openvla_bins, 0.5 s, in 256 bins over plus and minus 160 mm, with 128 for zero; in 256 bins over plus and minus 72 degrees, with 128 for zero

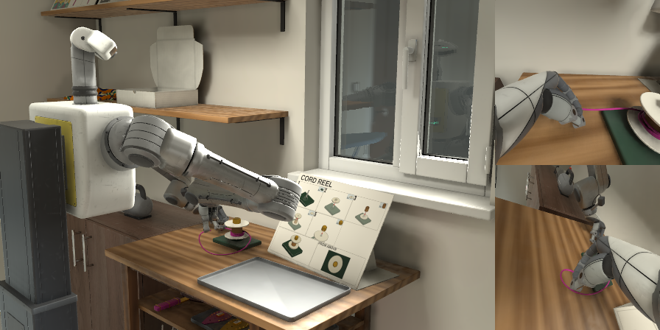R -139 224 1932, 1 98 18, -9 -17 98, 0, tips 19 47 124, 19 58 125, 7 48 68, -12 47 60. L -90 247 2208, 53 80 -28, -63 15 -76, 0, tips 19 -44 123, 20 -56 124, 7 -49 68, -11 -47 60. Base. Camera 673, -1 -98 -19

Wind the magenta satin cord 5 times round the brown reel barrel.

131 116 203 128 122 127 0 128 128 128 128 128 128 128 128 128 128 128 128 128 128 128 128 128 128 0 128 128 128 128 128 128 128 128 128 128 128 128 128 128 128
